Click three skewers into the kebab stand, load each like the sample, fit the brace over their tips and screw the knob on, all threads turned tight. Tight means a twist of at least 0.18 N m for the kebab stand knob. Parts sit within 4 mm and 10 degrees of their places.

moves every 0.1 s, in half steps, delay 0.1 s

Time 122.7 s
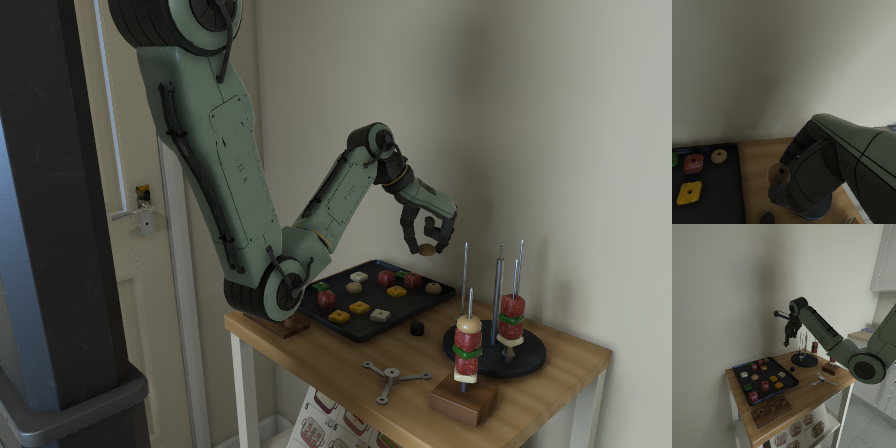C518 R547598514500599517600500501018t520529648i520579650m508554577r487552568e472588442

R547432442500498500500
R551440436
R552450430
R552460424
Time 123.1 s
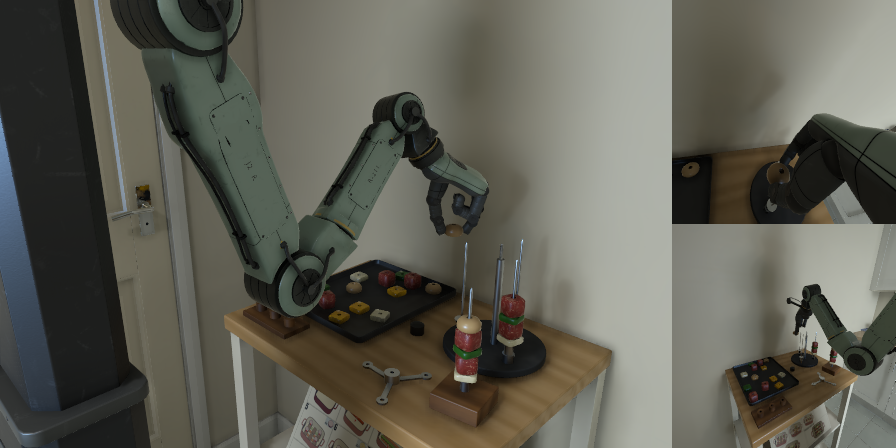C518 R558585500500599517600500502018t520529648i520579650m508554576r487552568e480586442

R553474420500500500500
R554488416
R550500415
R547506417500500500500
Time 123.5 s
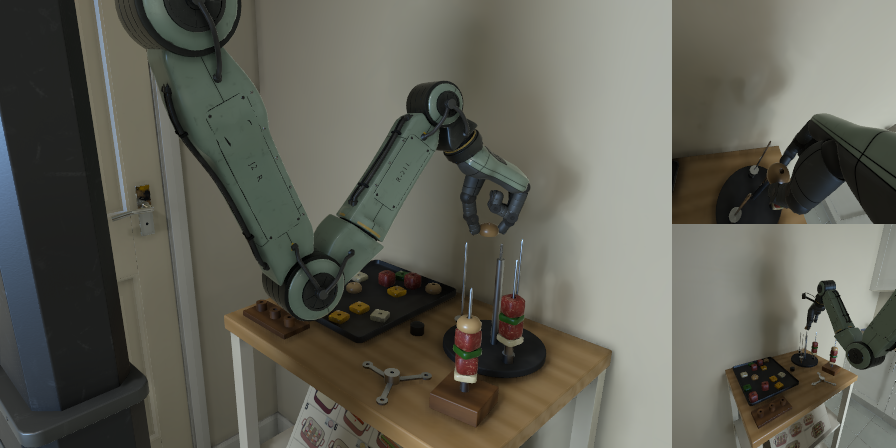C518 R570582482500598518600500502018t520529648i520579650m508554576r487552568e486585436

R540514431
R525522457
R511522482
R503510495
